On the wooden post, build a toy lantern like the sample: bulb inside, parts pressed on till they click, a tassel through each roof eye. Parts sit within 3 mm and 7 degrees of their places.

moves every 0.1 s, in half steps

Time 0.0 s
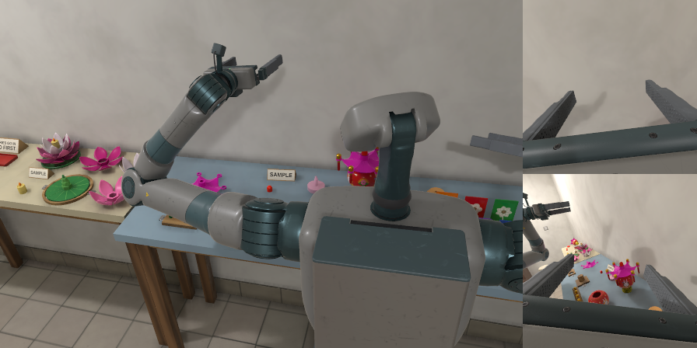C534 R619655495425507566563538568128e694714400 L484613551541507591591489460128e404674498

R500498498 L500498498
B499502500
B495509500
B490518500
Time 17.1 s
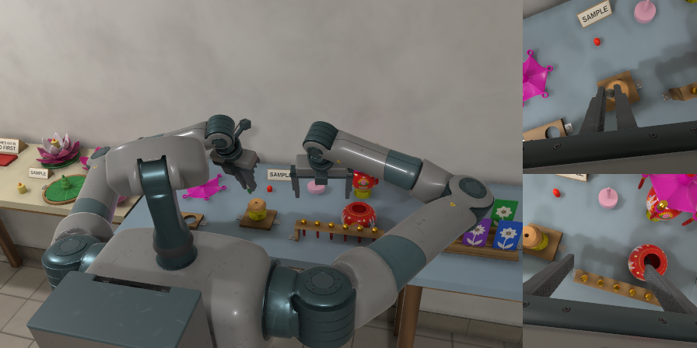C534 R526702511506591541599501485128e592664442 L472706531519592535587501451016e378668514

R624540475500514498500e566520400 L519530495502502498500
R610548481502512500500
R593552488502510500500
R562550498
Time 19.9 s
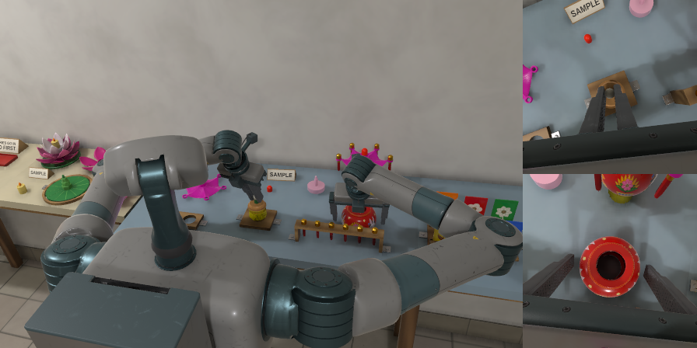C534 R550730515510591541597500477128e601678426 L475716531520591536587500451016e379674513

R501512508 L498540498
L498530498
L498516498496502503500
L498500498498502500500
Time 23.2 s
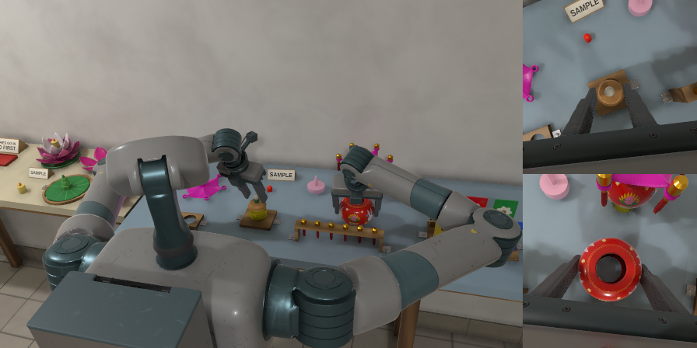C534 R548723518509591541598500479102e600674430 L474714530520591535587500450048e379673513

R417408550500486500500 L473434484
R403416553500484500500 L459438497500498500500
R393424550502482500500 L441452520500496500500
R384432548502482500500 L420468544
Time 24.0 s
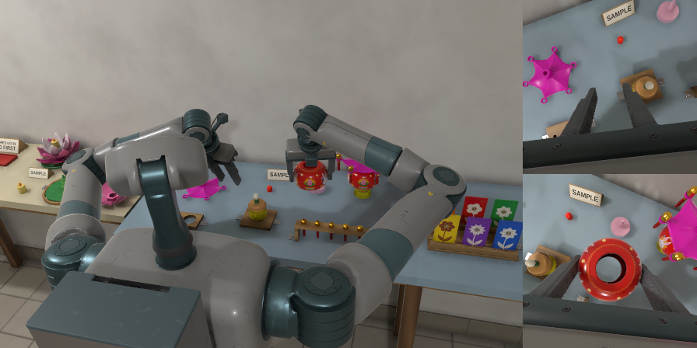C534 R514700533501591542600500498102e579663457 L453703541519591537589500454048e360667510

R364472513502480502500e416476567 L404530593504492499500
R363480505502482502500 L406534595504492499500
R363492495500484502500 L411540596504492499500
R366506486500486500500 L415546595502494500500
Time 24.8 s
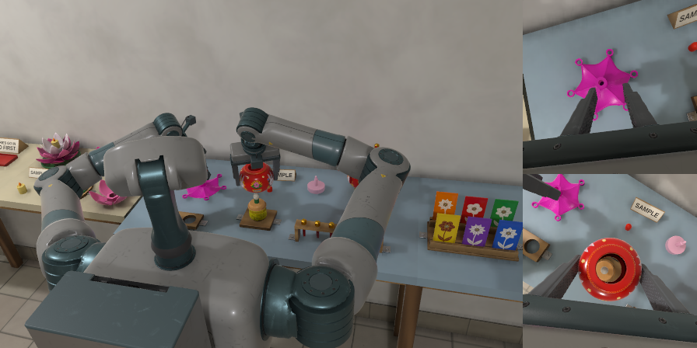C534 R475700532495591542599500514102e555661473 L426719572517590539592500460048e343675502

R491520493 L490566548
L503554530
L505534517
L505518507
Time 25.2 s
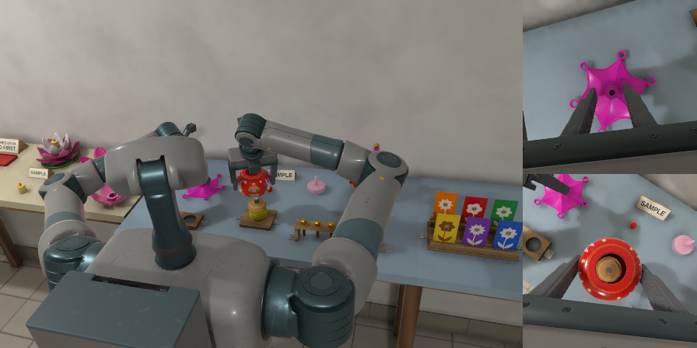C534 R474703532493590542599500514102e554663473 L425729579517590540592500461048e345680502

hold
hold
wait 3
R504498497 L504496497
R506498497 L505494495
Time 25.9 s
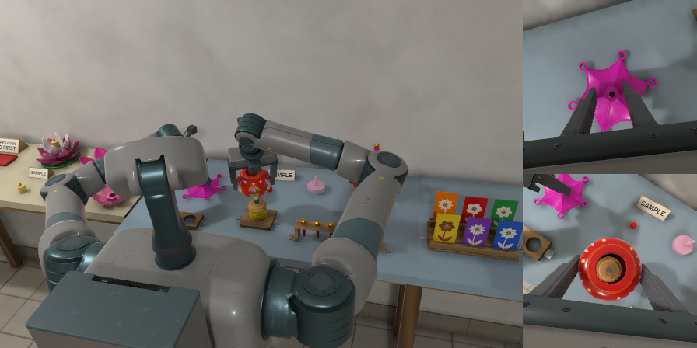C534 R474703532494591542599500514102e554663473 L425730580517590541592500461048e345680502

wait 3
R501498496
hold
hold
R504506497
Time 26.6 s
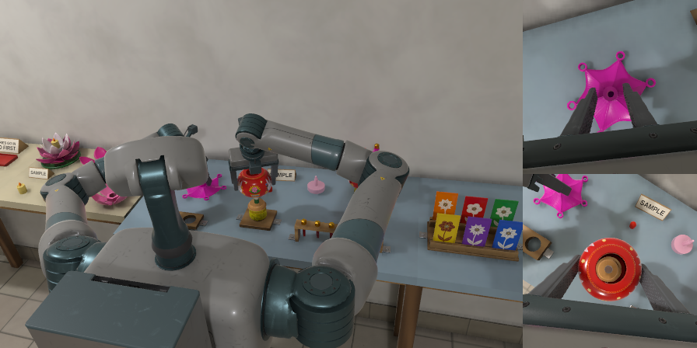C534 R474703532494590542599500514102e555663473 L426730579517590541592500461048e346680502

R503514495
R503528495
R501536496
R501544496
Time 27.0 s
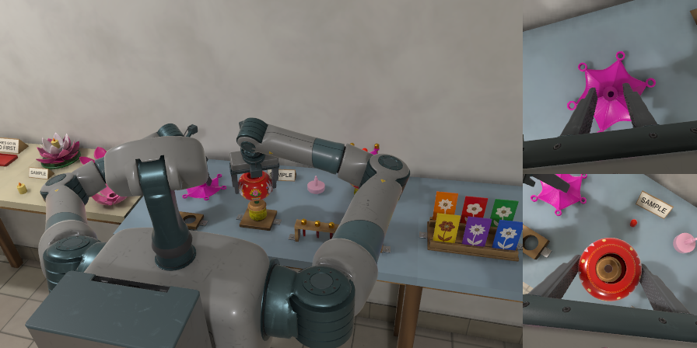C534 R474707531494591542599500514102e556665472 L426730579517590541592500461048e346680502

R502546498
R502542498
R502536498500500500500
R501532496
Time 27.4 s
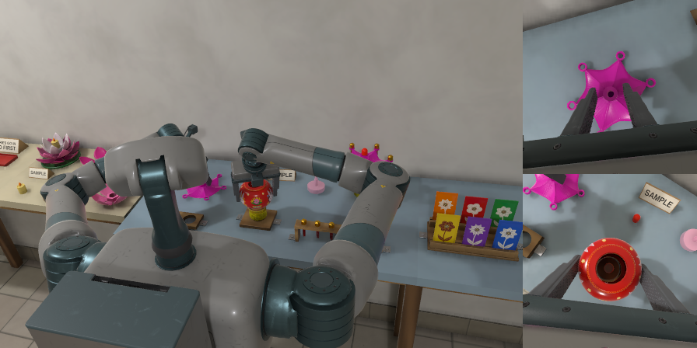C534 R474714531494591542599500514102e556670472 L426730579517590541592500461048e346680502

R501534496498500498500
R501536496496500499500
R501540496
R501542496494500499500
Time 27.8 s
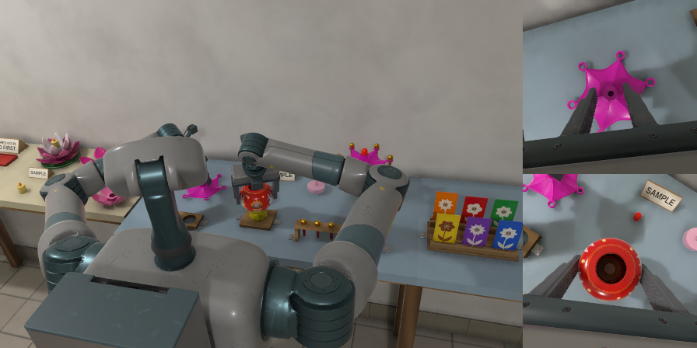C534 R474716531494590543599500514102e556671472 L425729579517590541592500461048e346680502

hold
R503534493
R503522495
R503506495496500501500
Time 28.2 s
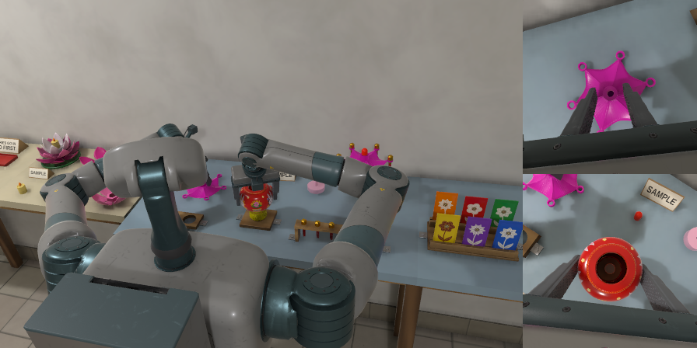C534 R474717531494591542599500515102e556672472 L426730579517590541592500461048e346680502

R501490496498500500500
R501480496500500500500
R501474496
R501474496
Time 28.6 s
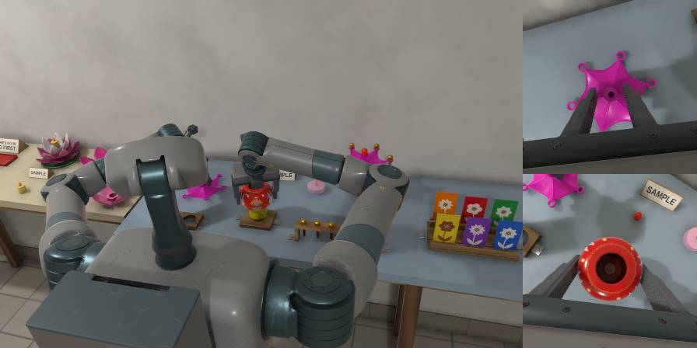C534 R474715531494591541599500515102e556671472 L426730579517590541592500461048e346680502

hold
hold
hold
R502504498
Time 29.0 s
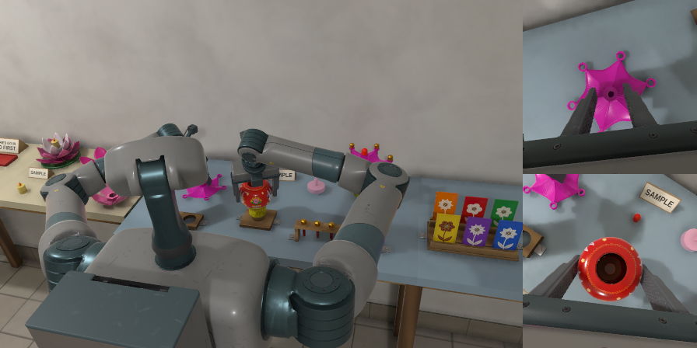C534 R474714531494591542599500515102e556670472 L426730579517590541592500461048e346680502

R502510498 L502498498
R502516498
R502518498
hold
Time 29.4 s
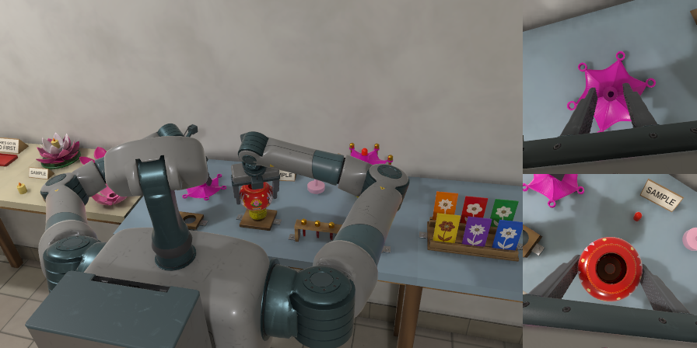C534 R474716531494591542599500515102e556671472 L426730579517590541592500461048e346680502

hold
R501502496
hold
hold
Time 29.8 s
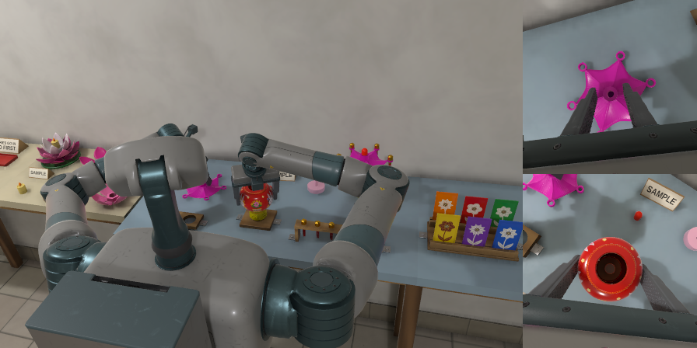C534 R474717531494591542599500514102e556672472 L426730579517590541592500461048e346680502

R501498496500500500517
R503496495
R503486491
R504472487
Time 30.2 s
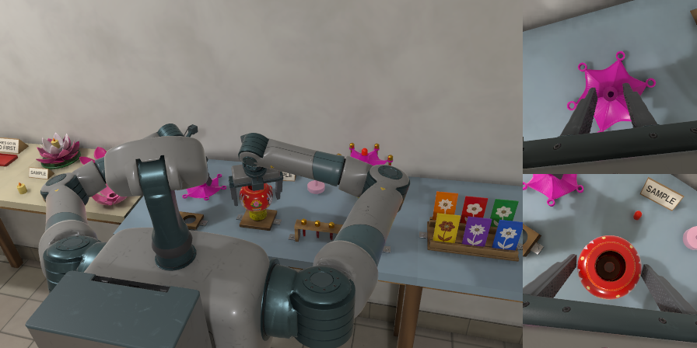C534 R475716531494591542599500514119e556671472 L426730579517590541592500461048e346680502

R504450475
R505432469
R509422468500502500500
R514420475500506500500
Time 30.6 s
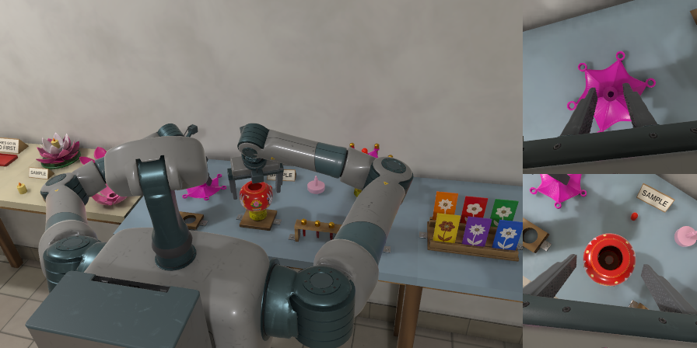C534 R475706526494591542599500514119e557666472 L426730579517590541592500461048e346680502

R532422497500514500500
R552420520500524500500
R574432542502534500500
R587446558502540500500
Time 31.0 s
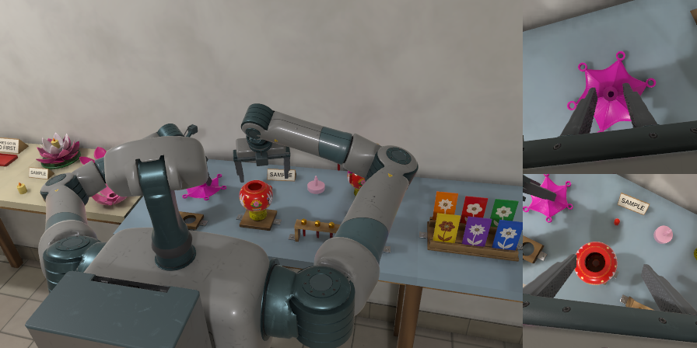C534 R484694530500590543600500500119e559658471 L426730579517590541592500461048e346680502

R592472566502544500500
R592492568502546500500
R588514566504548497500
R584530563504548497500
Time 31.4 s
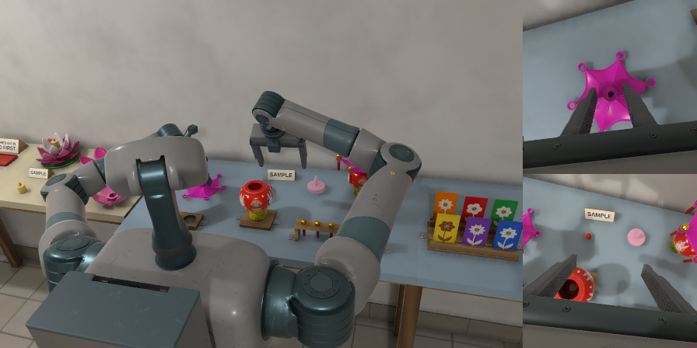C534 R498693542511590542597500475119e560656470 L426730579517590541592500461048e346680502

R579544560504546497500
R576558556504546499500
R574572554504546499500
R572582553504546499500
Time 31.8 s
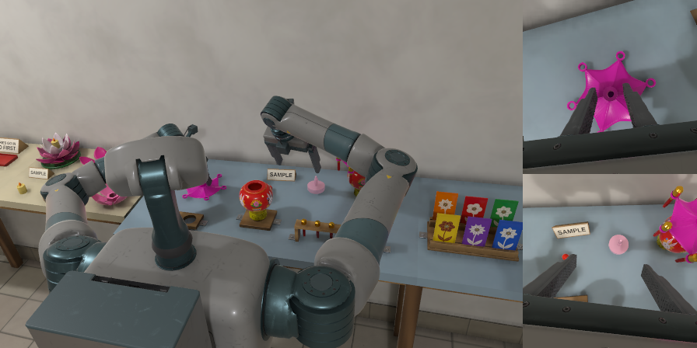C534 R510703551522590538587500450119e559660471 L426730579517590541592500461048e346680502

R565588550504540497500
R556588543504534497500
R540572532502522498500
R526552520502512500500
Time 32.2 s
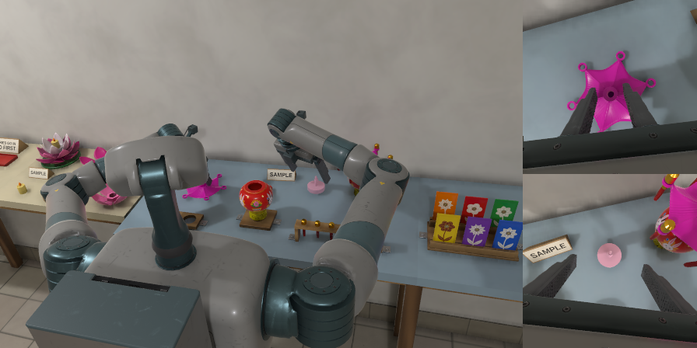C534 R519717559530589534576499435119e556667472 L426730579517590541592500461048e346680502

R514526510
R507512503
R504502499
hold
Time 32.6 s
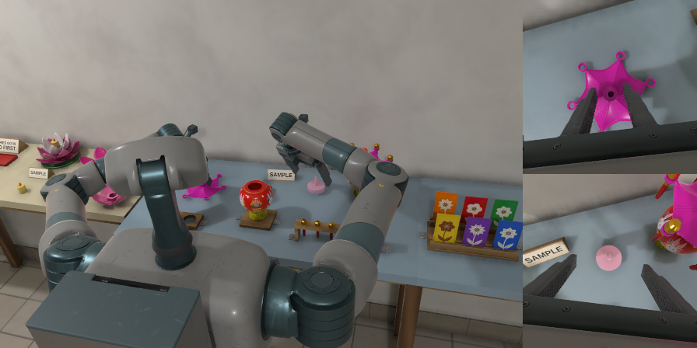C534 R520719560530589534576500434119e555669472 L426730579517590541592500461048e345680502

hold
R505510503500500500465
R510526509
R517548517
R522564523
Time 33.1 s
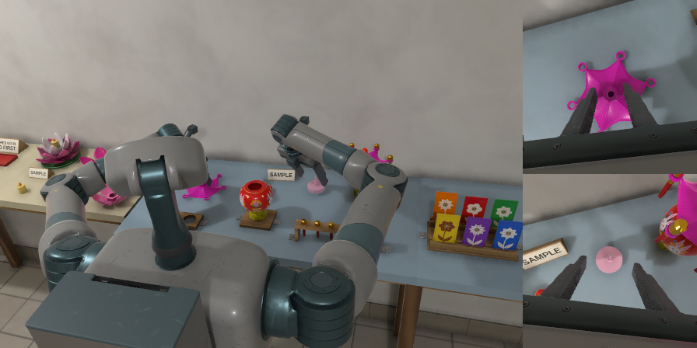C534 R521723561530589534576500434084e555671472 L426730579517590541592500461048e346680502

R522564523
R519552517
R512528510
hold
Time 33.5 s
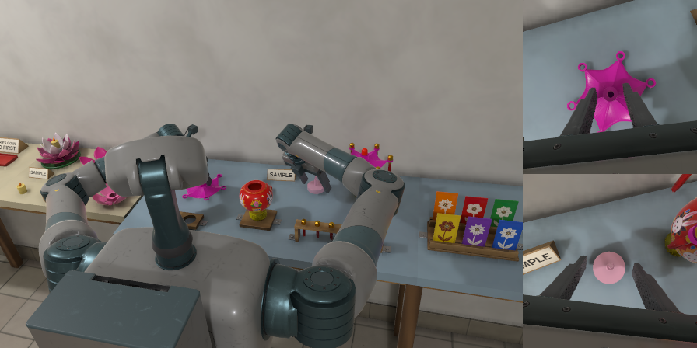C534 R524732565530589534575500434084e554675472 L426730579517590541592500461048e346680502

R502502500
hold
hold
R502498498500500500460
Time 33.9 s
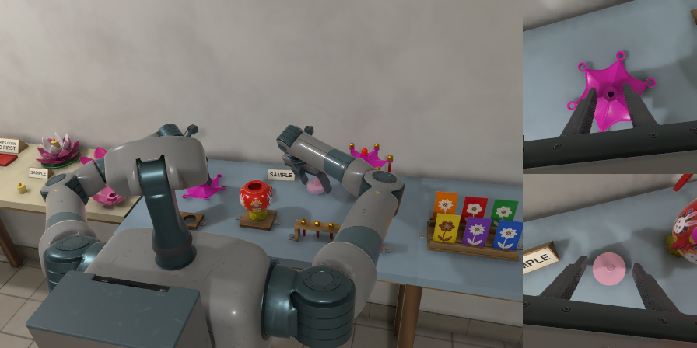C534 R524733565530589534576500434081e554676472 L426730579517590541592500461048e345680502

R502498498500500500460
R502498498500500500460
R500498498500500500490
R500490498500500500490
R500480498500500500490
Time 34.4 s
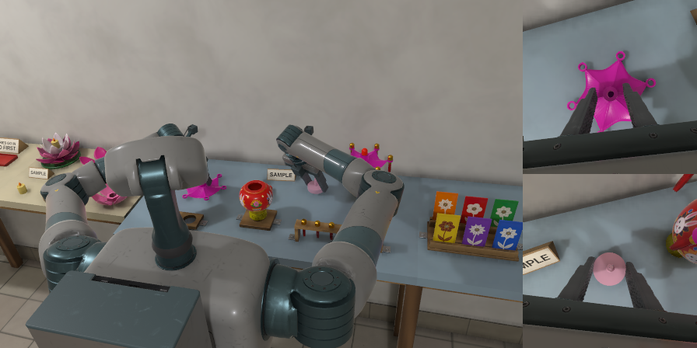C534 R524732565530589534576499434056e553675472 L426730579517590541592500461048e345680502

R495456493502496500500
R481430485502490500500
R467406475500482500500
R454392467500476500500
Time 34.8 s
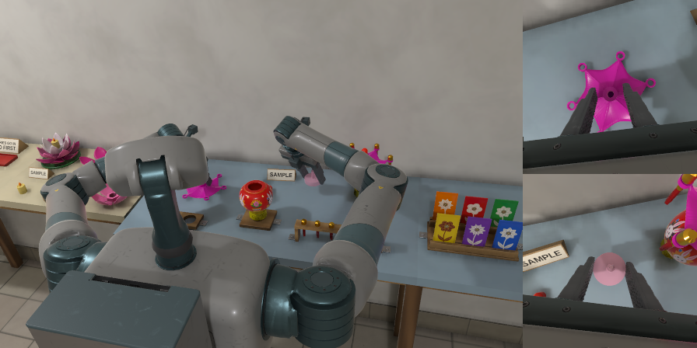C534 R521721563528589537580500439056e555671472 L426730579517590541592500461048e345680502

R442388459498470502500
R434388454500464500500
R425394450498462502500
R420400445500458500500
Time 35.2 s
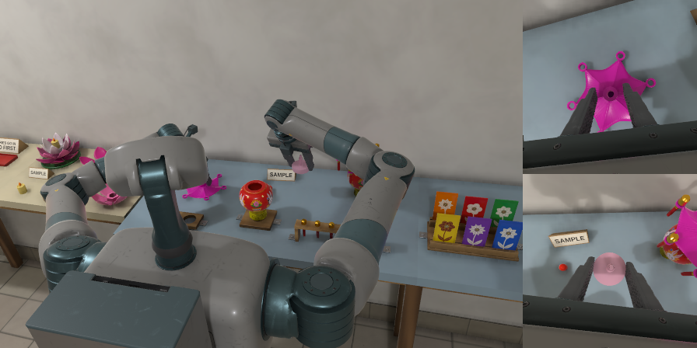C534 R510704556520589541590500456056e558662471 L426730579517590541592500461048e345680502

R413408440498458500500e498448500
R408418434500456500500 Le507498503
R401432429498458500500
R394448426498460500500
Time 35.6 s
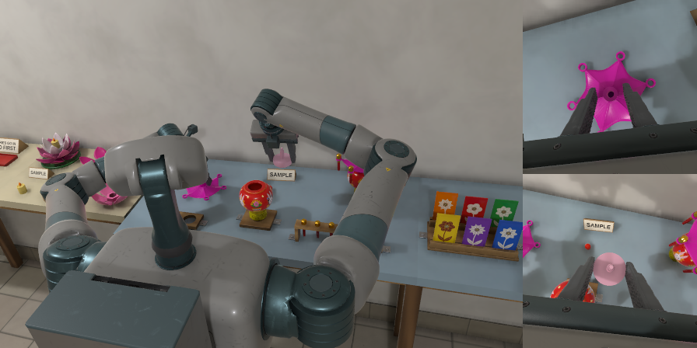C534 R495691546510589545598500479056e558654471 L426730579517590541592500461048e346680502

R392472425498464500500
R394498426500468500500
R410520436500474502500
R435538450500482502500
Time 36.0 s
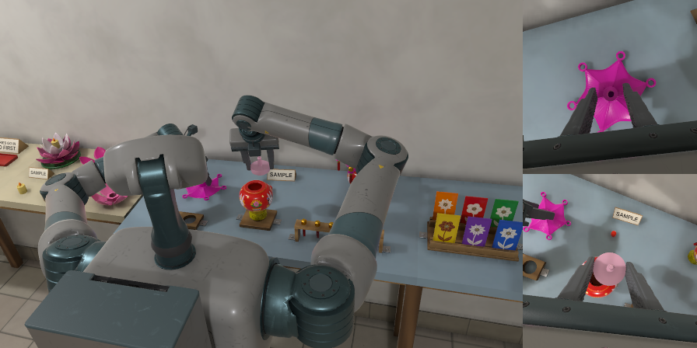C534 R478690534502589546600499496056e554653473 L425730579517590541592500461048e346680502

R460542466498488502500
R481536481
R492522491
hold
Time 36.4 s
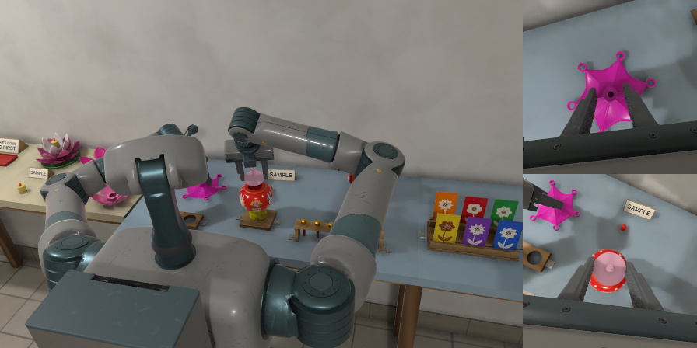C534 R474696531500589546600500500056e552657474 L426730579517590541592500461048e346680502

hold
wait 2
R502506500
R502514500
R502522498
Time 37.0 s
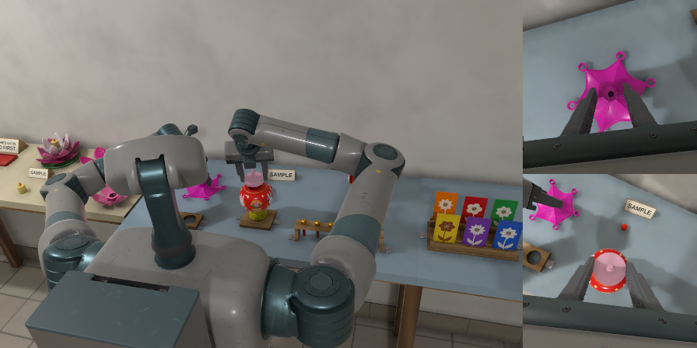C534 R474697532500589546600500500056e552658474 L426730579517590541592500461048e346680502

R502524498
R501530496
R501534496498500500500
R499536496
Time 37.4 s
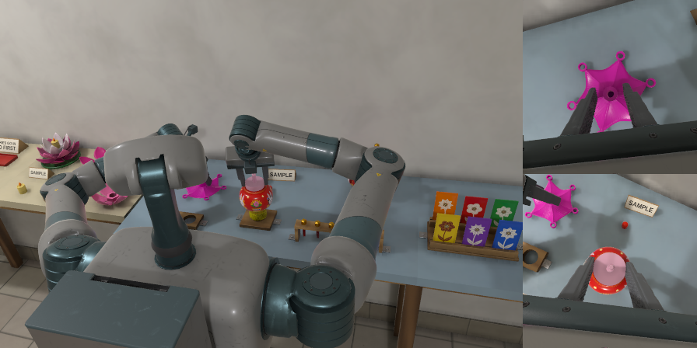C534 R474701532500589546600500500056e553660474 L426730579517590541592500461048e346680502

R499540496494500499500
R500542498
R500538498
R502532498494500501500
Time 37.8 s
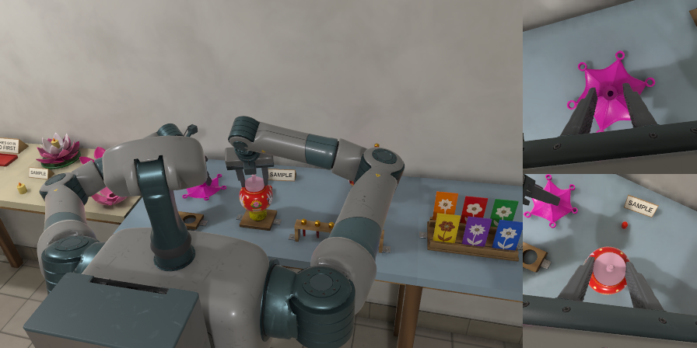C534 R474701531501589546600499500056e552661474 L426730579517590541592500461048e346680502

R502522498
R502508498498500502500
R502494498
R500484498
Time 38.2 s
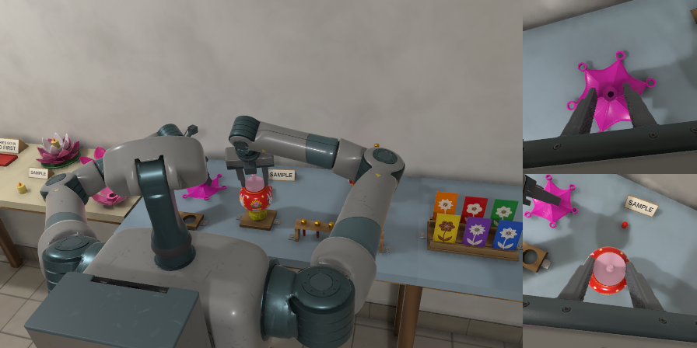C534 R474701532500589546600500500056e553661474 L426730579517590541592500461048e346680502

R500478498
R499478496
hold
hold
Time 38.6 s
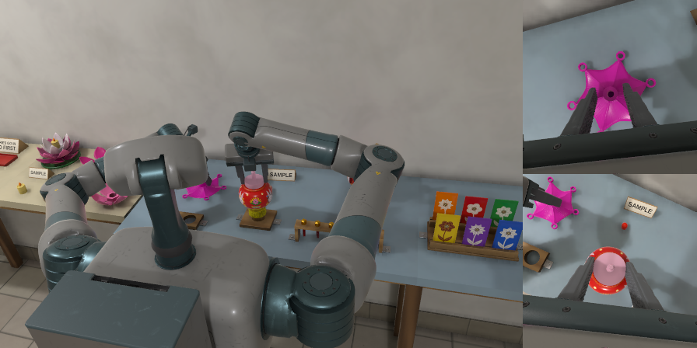C534 R474699532500589546600500500056e552659474 L426730579517590541592500461048e346680502

hold
hold
R502504498
R502508498
R502514498
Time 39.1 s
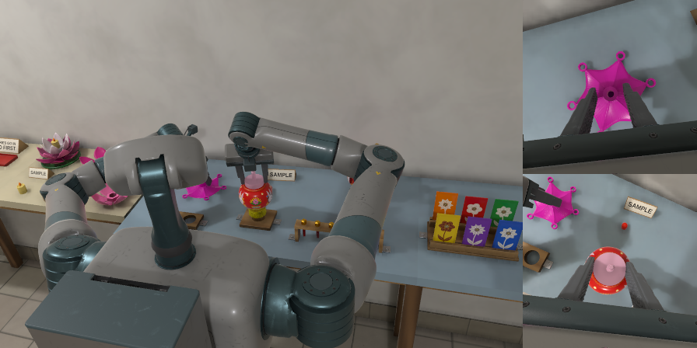C534 R474699532500589546600500500056e552659474 L426730579517590541592500461048e346680502

R501514496
R501512496500498500500
hold
hold
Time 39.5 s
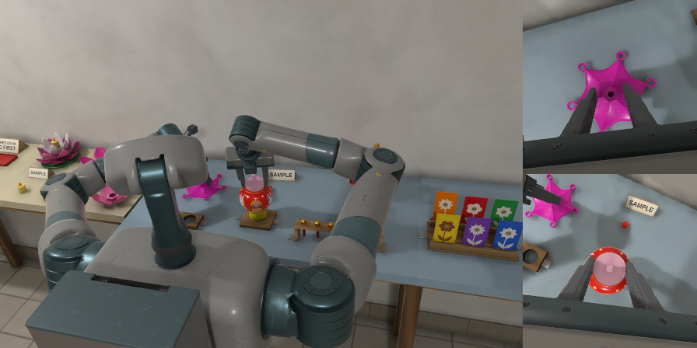C534 R474701531500589546600500500056e553660474 L426730579517590541592500461048e346680502

hold
R500500498500500500517 L502498498500500500460
L502498498500500500460
L502498498500500500470
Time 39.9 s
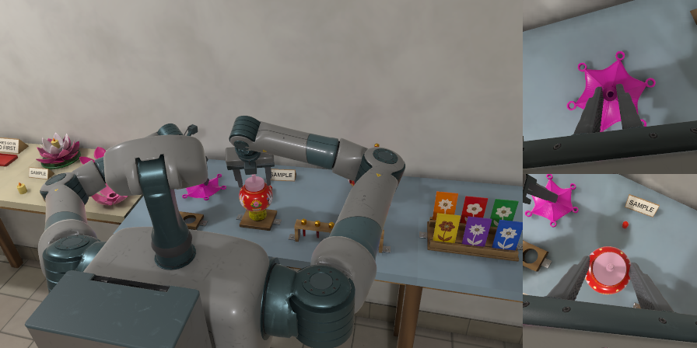C534 R474702531500589546600500501073e553661474 L426730579517590541592500461025e346680502

R502498498
L502496498
L502484498
R501494496 L503470495
R501486492 L512440488
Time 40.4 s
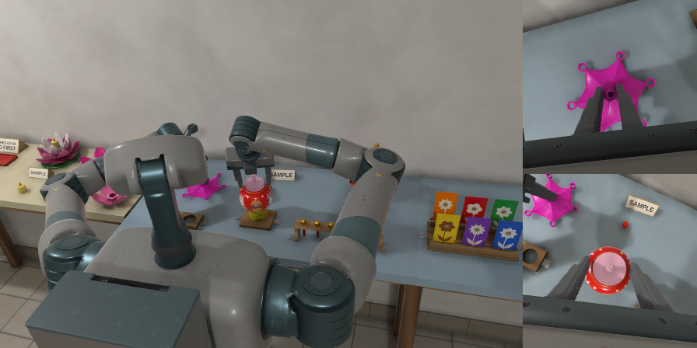C534 R474702531500589546600500501073e553661474 L426728579517590541592500461025e346679503

R502474486 L522416476
R506460475 L536396461
R514448463 L547386452
R534446448498500500500 L555384444
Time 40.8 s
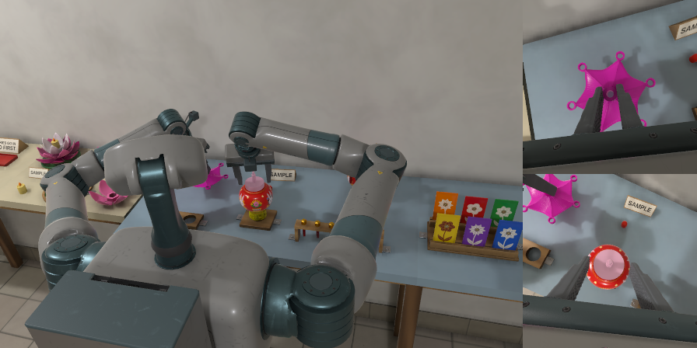C534 R475697528500589546600500501073e554658473 L430714575517590541592500461025e348673505

R556452434498498500500e565450463 L561386439
R580472422496496501500e586460447 L564390434498502500500
R593490415e601474434 L570396432
R597516415496496499500 L573400427
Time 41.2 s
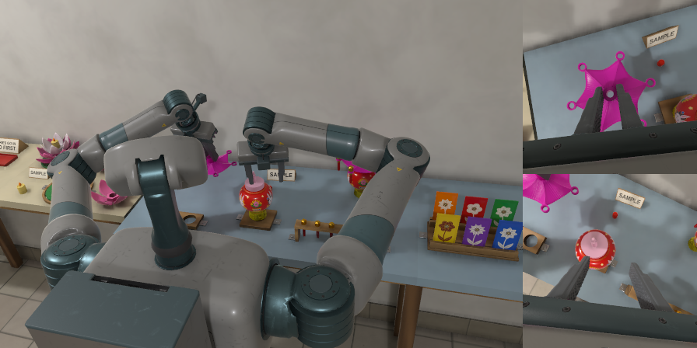C534 R486691517499589545600500502073e566651466 L440696565518590540592500461025e354664508

R598534419496494499500 L577406424
R593556426494494499500 L580414420500502500500
R588568434 L583422415e565432515
R574578447496496501500 L588434410e567420511
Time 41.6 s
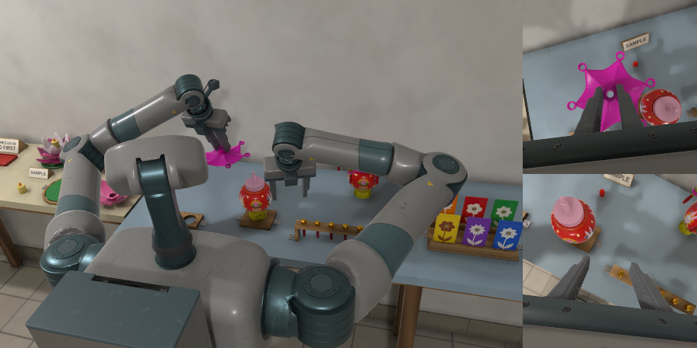C534 R501698505498590543600500505073e582656454 L453682553518590540592500460025e365655512

R557578464 L590446408e568414507
R535566482498498500500 L592470406e572424504
R518548497 L586490410e572448504
R505528503 L571514427
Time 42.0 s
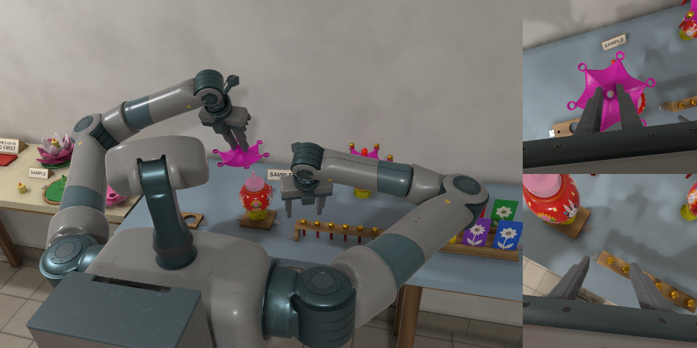C534 R509710501497591542600501506073e589664446 L468675538518590540592500460025e376642512

L550528447500502500500
L527532469
L511528484
hold
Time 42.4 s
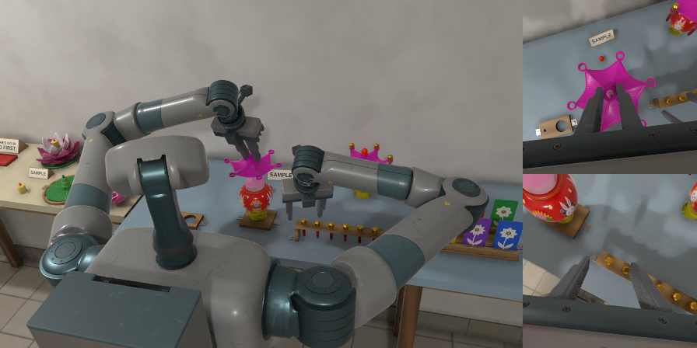C534 R509711502497591542600500506073e589666446 L475680531518590540591500459025e382642513

hold
R500498498
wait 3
R498498498
R496498499 L496500499
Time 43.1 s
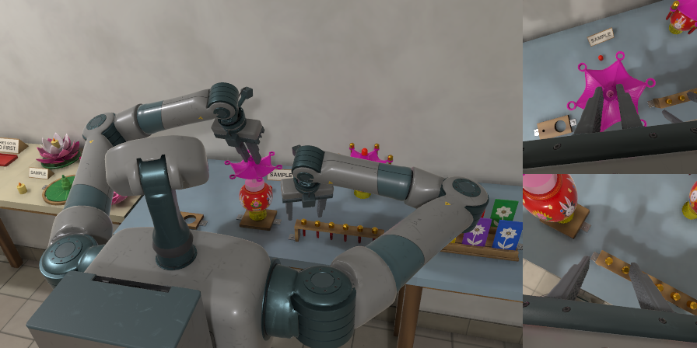C534 R509711502497591542600500506073e589666446 L475681531518590540591500459025e382643513

hold
L496500499
hold
hold
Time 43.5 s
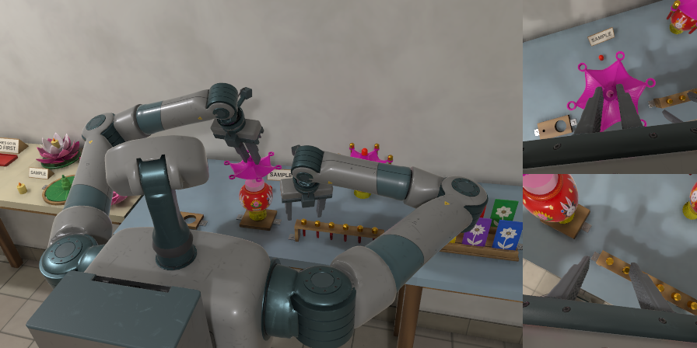C534 R509711502497591542600500506073e589666446 L475681531518590540591500459025e382643513

hold
R498506502500500500460 L499508496
R499516508500500498460 L499516496
R498530514500500498460 L499526496
R497538519500500500490 L500530498
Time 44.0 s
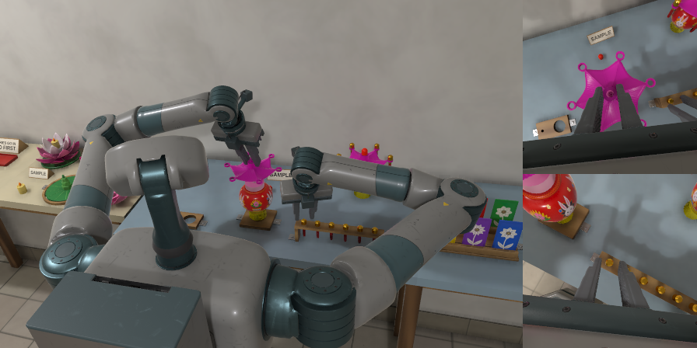C534 R509714503498591542600500506031e589667447 L475683531518590540591500459025e382645514

R497538517 L500540498
R498532512500500500500 L500548498
R499520506 L498548498
L498540498
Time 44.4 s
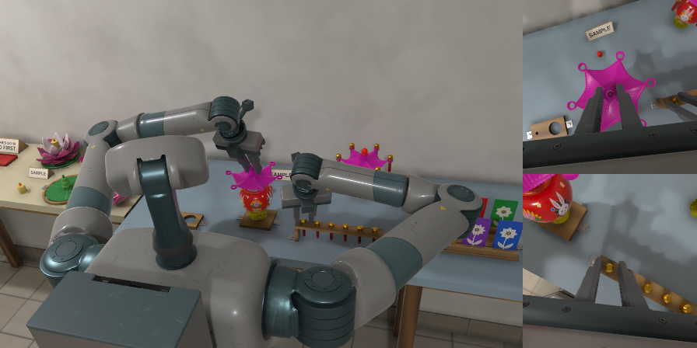C534 R509720506497591542600500506030e588671447 L475691531518590540591500459025e381649514

L497524496
R498498498
hold
hold
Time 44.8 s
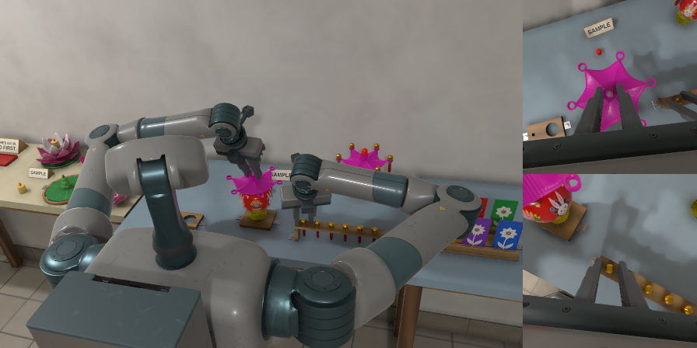C534 R508720506498591542600500506030e588671447 L475694531518590540591500459025e381651514

hold
L500498498500502500515
L500494498
L497484492
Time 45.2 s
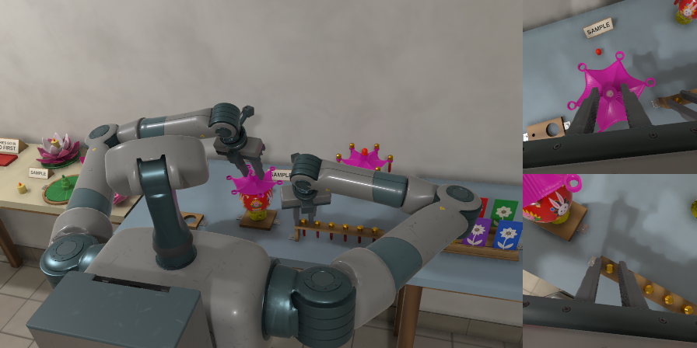C534 R508720506498591542600500506030e588671447 L475694531518590540591500458040e380651514

L492470487
L485450484500504500500
L475434486500510498500
L462422504500518498500
